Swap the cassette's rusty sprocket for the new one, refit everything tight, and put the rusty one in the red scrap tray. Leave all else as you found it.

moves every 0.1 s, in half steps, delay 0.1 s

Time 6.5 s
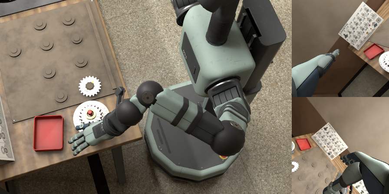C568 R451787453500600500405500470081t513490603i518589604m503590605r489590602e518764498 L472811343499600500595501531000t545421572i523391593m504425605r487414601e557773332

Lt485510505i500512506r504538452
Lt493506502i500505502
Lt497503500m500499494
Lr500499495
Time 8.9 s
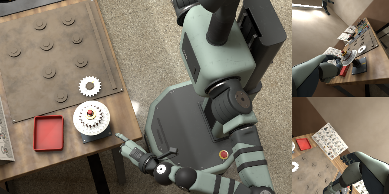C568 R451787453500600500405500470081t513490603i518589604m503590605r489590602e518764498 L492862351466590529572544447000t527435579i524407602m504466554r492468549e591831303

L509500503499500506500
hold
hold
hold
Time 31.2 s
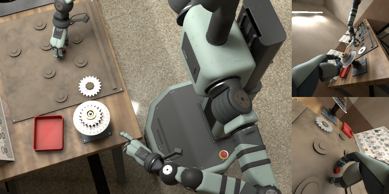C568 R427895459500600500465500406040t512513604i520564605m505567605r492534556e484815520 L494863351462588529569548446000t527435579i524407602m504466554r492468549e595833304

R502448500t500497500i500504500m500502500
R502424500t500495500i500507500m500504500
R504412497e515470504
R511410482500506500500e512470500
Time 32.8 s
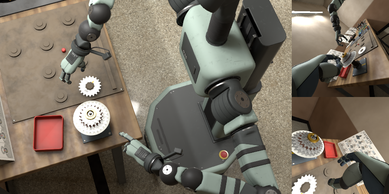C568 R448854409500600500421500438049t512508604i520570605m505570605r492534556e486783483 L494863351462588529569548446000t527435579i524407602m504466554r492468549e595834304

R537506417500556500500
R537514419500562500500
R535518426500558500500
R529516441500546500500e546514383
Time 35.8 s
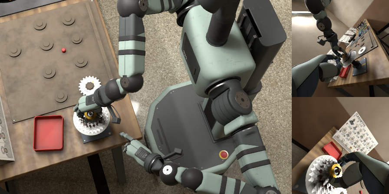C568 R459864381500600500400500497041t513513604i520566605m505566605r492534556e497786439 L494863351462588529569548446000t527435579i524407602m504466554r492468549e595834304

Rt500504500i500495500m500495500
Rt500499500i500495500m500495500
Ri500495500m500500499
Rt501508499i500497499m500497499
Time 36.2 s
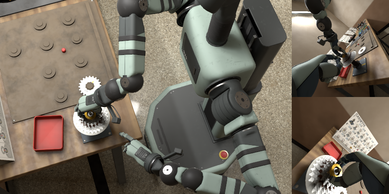C568 R459864381500600500400500497037t513513605i520562606m505563605r492534556e497786439 L494863351462588529569548446000t527435579i524407602m504466554r492468549e595834304

Rt502524494i499491498m500491497r500500498
Rt503534489i498486496m499485495
Rt502527492i499488497m499488496r500500497
Rt502527492i499486497m500486496
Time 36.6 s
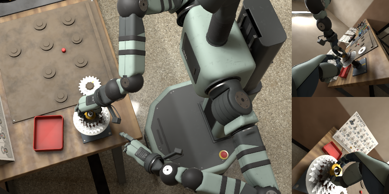C568 R459864381500600500400500497033t513517604i520561605m505562605r492534553e497786439 L494863351462588529569548446000t527435579i524407602m504466554r492468549e595834304

Rr500500498
Rt503528491i498486497m500485496r500500498
Rt503529490r500500498
R502498502500492500500t503530490i498486496m499485495r500500498
R503498504500478500500t503531490i498485496r500500498
R503498504500468498500t503531489m500484494r500500498
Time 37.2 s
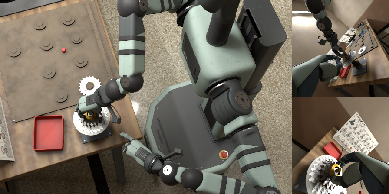C568 R459864381500600500400500495032t513517604i520561605m505562605r492534550e497786439 L494863351462588529569548446000t527435579i524407602m504466554r492468549e595834304

R502498502498464498500t502535487i498482495m500483494r500501498
R502498502498464500500t500536485i498481494m500482493
R502498502500464500500t498536485r500501499
R502498502500472500500t496536485r500501499
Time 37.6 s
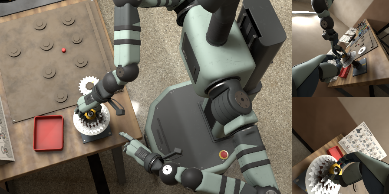C568 R459864382500600500406500467031t519518604i520561605m503561605r492535548e492784449 L494863351462588529569548446000t527435579i524407602m504466554r492468549e595834304

Rt495535486
R503498504500496500500
Rt493535485r500501499
hold
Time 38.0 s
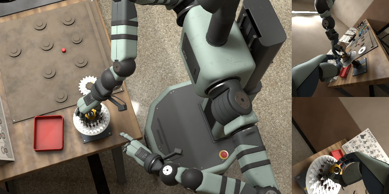C568 R459864381500600500409500459030t519518604i520560605m503561605r492536547e492784450 L494863351462588529569548446000t527435579i524407602m504466554r492468549e595834304

R503498504500490500500
R501498506500476500500t491535485m502482493
R501498506498466500500
R501498506498464500500
R501498506500464500500
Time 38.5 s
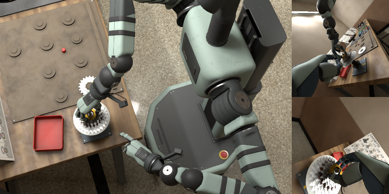C568 R459864381500600500418500443031t517518604i521560605m504562605r492536546e489784456 L494863351462588529569548446000t527435579i524407602m504466554r492468549e595834304

R499500506500464500500t493535485i497483495
R497500507500472500500
Rt501534486i497485496e488510514
R493498507500498500500
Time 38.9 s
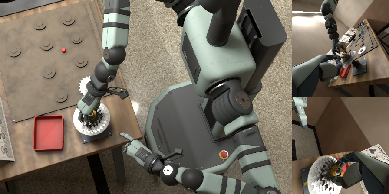C568 R460864381500600500433500426031t507518604i521559605m506564605r492536546e486785461 L494863351462588529569548446000t527435579i524407602m504466554r492468549e595834304

Rt505534487m499478492
hold
R493500509500478500500t505529491i497489497m499483495
R493500509502434500500t504524493i497491498m499485495
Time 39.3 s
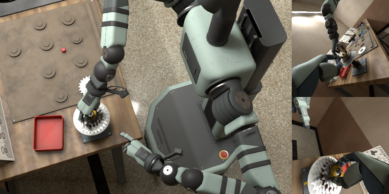C568 R460864381500600500435500424031t507518604i521558605m506564605r492536546e485786463 L494863351462588529569548446000t527435579i524407602m504466554r492468549e595833304

R493500509500404500500t504522494i498493498m500487496
R493500509498396500500t502520495i498493498m500488496
R493500507500396500500t501518496i498494499m500489497
R495500505500394500500t499516496m500490497
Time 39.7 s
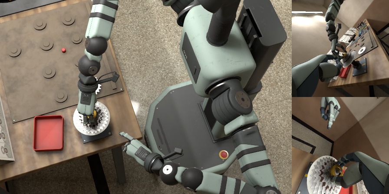C568 R460864382500600500499500400032t511517604i521560605m506564605r492536546e480791468 L494863351462588529569548446000t527435579i524407602m504466554r492468549e595834304

R495500505500392500500t499515497m500489497
R495500505498392500500
R494500503498392500500t498514497i498493498m500490497
R494500503500394500500
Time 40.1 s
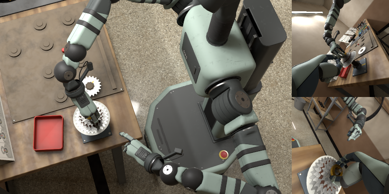C568 R460864382500600500564500423033t512517604i520561605m506563605r492536546e479797458 L494863351462588529569548446000t527435579i524407602m504466554r492468549e595834304

R496500501500402500500i498494498
R498500500500412500500
R498500500500422502500t498513497e529580414
R500500500500448502500
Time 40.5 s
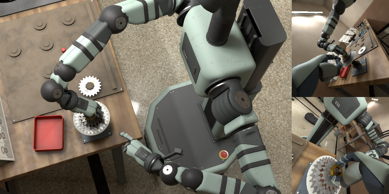C568 R459864383500600500600500494033t512517604i520561605m506564605r492536546e484814434 L494863351462588529569548446000t527435579i524407602m504466554r492468549e595834304

R502500500500478500500t499511498
hold
hold
R502500500t499511498i499493499m500490498
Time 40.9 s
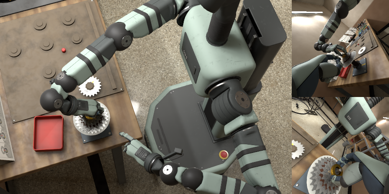C568 R459864382501600500599499511033t512517604i520562605m506564605r492536546e485819431 L494863351462588529569548446000t527435579i524407602m504466554r492468549e595834304

R502500498500506502500t499505499i499497500m500495499
R502500500500532502500t499500500i500501500m500501500
R502498500500560502500t500499500
R502496502498578500500
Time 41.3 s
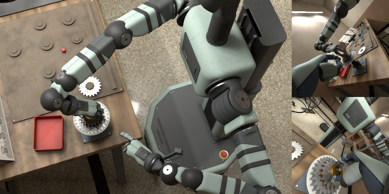C568 R459864382500600501600500495036t513517604i521564605m506566605r492536546e483811437 L494863351462588529569548446000t527435579i524407602m504466554r492468549e595834304

R502496502498592500500t500499500i499500500m500501500
R505496503500602500500t500498500i499501500m500502500
R505496503500608500500t500497500i499502500m500503500e492442590
R504496501500608500500t500497500m500501500
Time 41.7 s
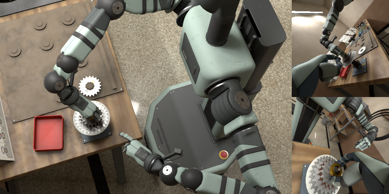C568 R459864382500600501573500431039t512515604i520565605m506567605r492536546e480796457 L494863351462588529569548446000t527435579i524407602m504466554r492468549e595833304

R504498501500606500500t500498500m500499500
R502498502500606502500t500498500r500499503
R502498500500606502500r500498505
R502498500498606502500r500498506e522472498
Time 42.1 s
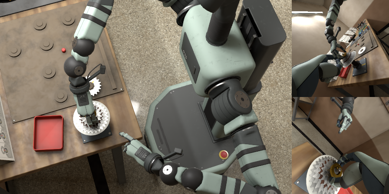C568 R459864382500600501510501401042t512512604i520567605m506567605r492536547e482789466 L494863351462588529569548446000t527435579i524407602m504466554r492468549e595833304

R502498500498606502500r500498505
R500498500500606500500r500499504
R500498500500606500500r500500503
R500498500500606502500
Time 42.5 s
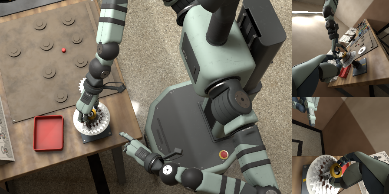C568 R459864382501600500435501424043t512512604i520567605m506567605r492533554e488782461 L494863351462588529569548446000t527435579i524407602m504466554r492468549e595834304

R500498500500606502500e542516394
R502500500500594500500t500503500i500498500m500498500
R502502502500552500500t500505500i500495500m500495500
R502500502500516500500
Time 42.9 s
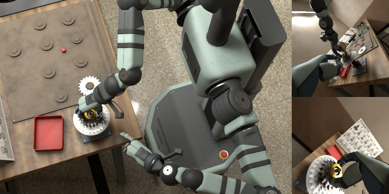C568 R459864381500600500400500494041t512513604i520566605m506566605r492534555e498784439 L494863351462588529569548446000t527435579i524407602m504466554r492468549e595833304

Rt500504500i500495500m500495500
R503500504t501500500i501500500m500499500
Rt501506499i500498499m499497499r500500499
Rt501512498i499495499m499494498r500500497
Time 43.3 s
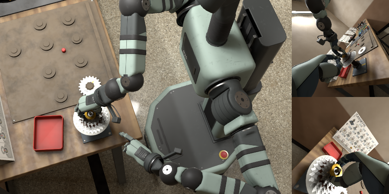C568 R459864381500600499400500497036t513515605i520563605m506564606r492534555e499784439 L494863351462588529569548446000t527435579i524407602m504466554r492468549e595833304

Rt500514497i499493499m499492498
R501500504500488500500
R501500504500448500500t500513498i499493499m500492498r500500498
R501500506500410500500i499493499r500500498
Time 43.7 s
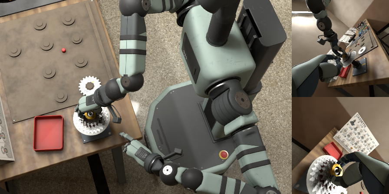C568 R459864381500600500400500493034t513517604i520562605m505564605r492534553e498784439 L494863351462588529569548446000t527435579i524407602m504466554r492468549e595833304

R501500506500396500500r500500498
R501500506500394498500r500500498e447516598
R501500506498394498500
R501500504498394498500r500500498
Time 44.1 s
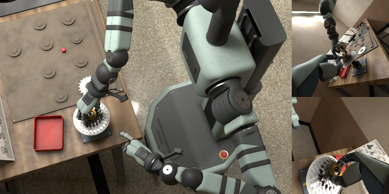C568 R460864381500600501438501421034t514517604i520562605m505563605r492534550e486785464 L494863351462588529569548446000t527435579i524407602m504466554r492468549e595834304

R499500504498394500500
R499500504498394500500
R499500504500394500500t498514497r500501499
R496500503500392500500
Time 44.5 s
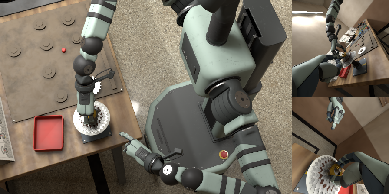C568 R460864382500600500503500400034t514516605i520562605m505563605r492534548e482790468 L494863351462588529569548446000t527435579i524407602m504466554r492468549e595834304

R496500503500392498500
R498500502500394498500
R498502502500394500500r500501499
R498502502500398500500
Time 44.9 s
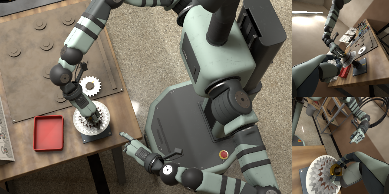C568 R459864382500600500581500441034t513517604i520562605m505563605r492535548e480802449 L494863351462588529569548446000t527435579i524407602m504466554r492468549e595834304

R498500502500412500500
R498502502500424500500e525578417
R500502502500436500500t498508498i500495499m500495499
R502500502500466500500t500501500i500498500m500498500
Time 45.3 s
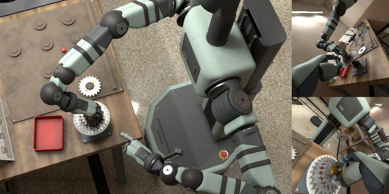C568 R459864382500600500600500495034t513518604i520563605m505565605r492536547e483813435 L494863351462588529569548446000t527435579i524407602m504466554r492468549e595834304

R502500502500490500500t501499500i500499500m500499500
Rt500498500i499500500m500499500
Rt500498500i499500500m500500499
Rt500498500
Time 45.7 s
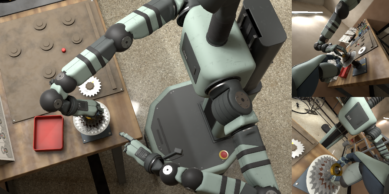C568 R458864382500600499599500512037t513516604i520565606m505566606r492536547e486820430 L494863351462588529569548446000t527435579i524407602m504466554r492468549e595834304

Rt500496500i500502500m500502500
Rt500497500i500502500m500502500
Rm500502500
Rm500501500
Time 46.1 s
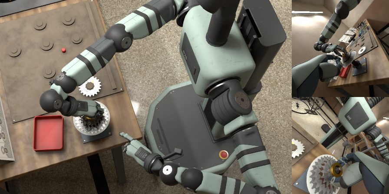C568 R458865382500600500599500511043t513513604i520567606m505568605r492536547e486820430 L494863351462588529569548446000t527435579i524407602m504466554r492468549e595834304

R505500505500510502500m500499500
R505498505502536502500
R503496506500562500500
R503496506498576500500
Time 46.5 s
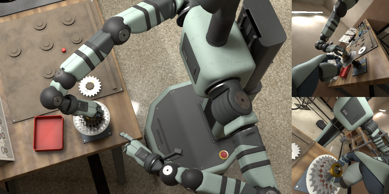C568 R459865382500600501600500493043t513512604i520568606m505568605r492536547e484814434 L494863351462588529569548446000t527435579i524407602m504466554r492468549e595834304

R505496505500590500500r500500501
R505496503500602500500t500499500r500499504
R504496501500606500500e496442586
R504498501498606500500r500499505
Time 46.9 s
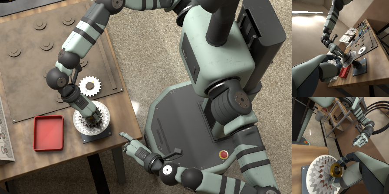C568 R459864382500600501563501423043t513512604i520568606m505567605r492535550e480796457 L494863351462588529569548446000t527435579i524407602m504466554r492468549e595834304

R504500501498606500500r500499504
R502500502500606502500t499500500r500499504
R502498500500606502500
R502498500500604500500
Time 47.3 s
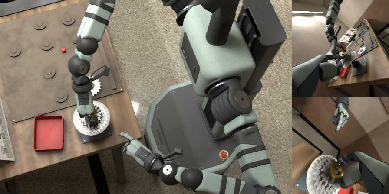C568 R459864382500600501487501401043t513512604i520568606m505567605r492534555e484786467 L494863351462588529569548446000t527435579i524407602m504466554r492468549e595833304

R502498500500604500500r500500501
R500498500500606502500
R500498500500606502500
R500500500500606502500e545500404
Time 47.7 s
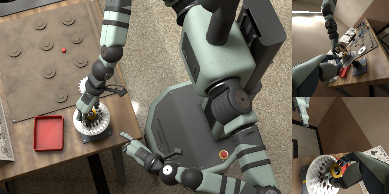C568 R459864382500600500427501432043t512512604i520568606m505567605r492534555e490781460 L494863351462588529569548446000t527435579i524407602m504466554r492468549e595833304

R500500498500606500500e538524399
R502502500500590500500t500503500i500497500m500497500
R504502501500548500500t500505500i500495500m500495500
Ri500495500
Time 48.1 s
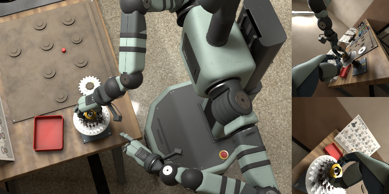C568 R459864381500600500400500496039t512514604i520565606m505565605r492534555e500784439 L494863351462588529569548446000t527435579i524407602m504466554r492468549e595834304

R501498504500502500500t500504500i500494500m501500500
Rt501500500i500499500m500499500
R503500504t500506499i500497499m500497499r500500499
Rt500508499i499496499m500496499r500500497
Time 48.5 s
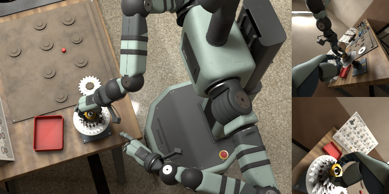C568 R459864381500600500400500497036t513515604i520563606m505565605r492534555e500784438 L494863351462588529569548446000t527435579i524407602m504466554r492468549e595834304

Rt500509499i499495499m500495499
R501498504500484500500t500509499
R501500504500442500500r500500498
R501500504500408498500r500500498
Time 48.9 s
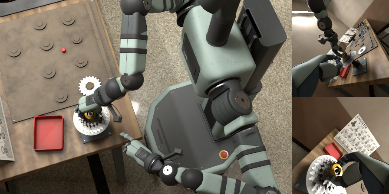C568 R459864381500600501403500477035t513516604i520562605m505564605r492534552e497782444 L494863351462588529569548446000t527435579i524407602m504466554r492468549e595834304

R501500506498396498500t500510498i500495499r500500498
R501500506498394500500t499511498i500494499m500495499r500500498e445514596
R501500504498394500500t499512498i499493499m500494499r500500498
R501500504500392500500t498513498r500500498
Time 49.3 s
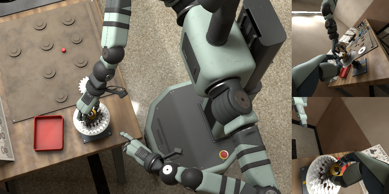C568 R459864381500600500448500415034t514516604i520562605m505564605r492534550e487784464 L494863351462588529569548446000t527435579i524407602m504466554r492468549e595833304

R501500504500392500500r500501498
R499500504498394498500m500494498
R499500504498394498500t499513497
R496500503500394500500
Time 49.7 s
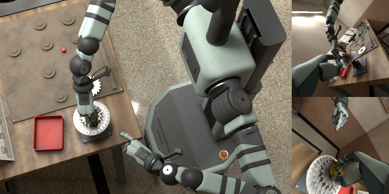C568 R459864382500600500525500403034t513516605i520562605m505564605r492535548e481791465 L494863351462588529569548446000t527435579i524407602m504466554r492468549e595834304

R496500503500392500500r500501499
R498500502500394498500
R498500502500394498500
R498500502500398500500
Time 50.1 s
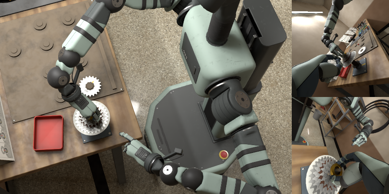C568 R459864382500600500587499451034t513517604i520563606m505564605r492536547e480802448 L494863351462588529569548446000t527435579i524407602m504466554r492468549e595834304

R500500502500414502500
R498502502500424502500e527578417
R500500502500440500500
R502500502500468500500t498510498i499490498m500491498
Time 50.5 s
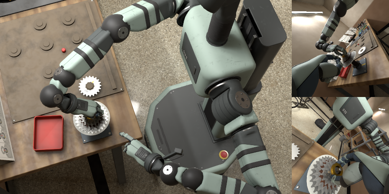C568 R458864382500600499600500506034t513518604i520564606m505565605r492536547e485817432 L494863351462588529569548446000t527435579i524407602m504466554r492468549e595834304

R502500502502490500500
hold
hold
hold
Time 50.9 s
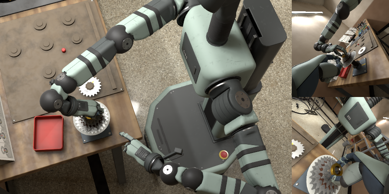C568 R458864382500600500599500511034t513518604i520564605m506565605r492536547e486821429 L494863351462588529569548446000t527435579i524407602m504466554r492468549e595833304

R503500504500500500500
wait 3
Rt499507499i499494499m500494499
Rt500502500i500498500m500498500
R502498502t500499500i500501500m500501500
hold
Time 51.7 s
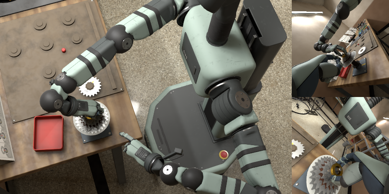C568 R458864382501600500599499512035t513517604i520564605m506566605r492536547e486821429 L494863351462588529569548446000t527435579i524407602m504466554r492468549e595834304

Rt500499500
Rt500499500i499500500m500501500
Rt500497500i499502500m500502500
hold
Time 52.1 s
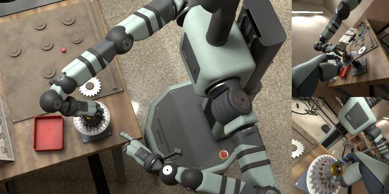C568 R458864382501600500599499511039t513516604i520567606m506568605r492536547e486821429 L494863351462588529569548446000t527435579i524407602m504466554r492468549e595834304

R505500505500508502500
R505500505500534502500m500499500
R505496505500560500500i500499500
R505494505498576500500m500498500
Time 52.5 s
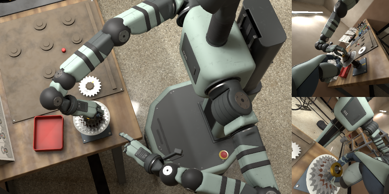C568 R459864382500600501599500487042t513514604i520568605m506568605r492536547e482811437 L494863351462588529569548446000t527435579i524407602m504466554r492468549e595834304

R505496505498590500500m500499500
R505496503500600500500t500498500r500499504
R504498501500604500500r500498505
R504498501500606500500r500498507
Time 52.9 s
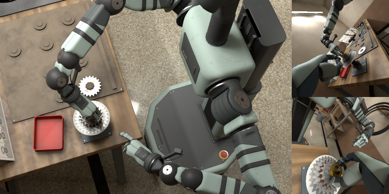C568 R459864382500600501572500431042t513513604i520567605m506567605r492535549e480799452 L494863351462588529569548446000t527435579i524407602m504466554r492468549e595834304

R502498502500606500500
R502498502500606502500r500500503
R502500500500606502500
R502500500500606502500r500500501
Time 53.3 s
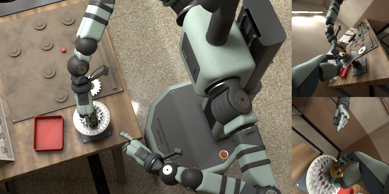C568 R459864382501600501500501400043t513512604i520567605m506567605r492534554e482789466 L494863351462588529569548446000t527435579i524407602m504466554r492468549e595834304

R502498500500606502500
R500498500500604502500
R500498500500604502500
R500498500500606502500
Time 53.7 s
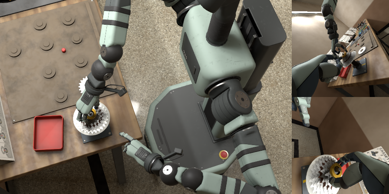C568 R459864382500600501428501430043t513512604i520567605m506567605r492534555e489781460 L494863351462588529569548446000t527435579i524407602m504466554r492468549e595834304

R500500500500608500500
R502500500498594500500t500502500i500497500m500498500
R504500499500554500500t500505500i500495500m500495500
R502500502500516500500i500495500
